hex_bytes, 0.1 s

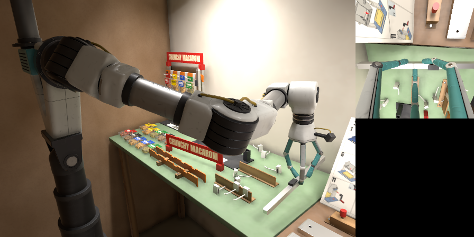R 386 491 764, 8 100 5, -98 8 -16, 33, tips 0 -28 200, 25 16 200, -9 6 200. Base. Camera 572, -2 32 95, 100 6 0

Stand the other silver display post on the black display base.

73D8376ED8EC7877FFE65800800800800800800800800800800800800
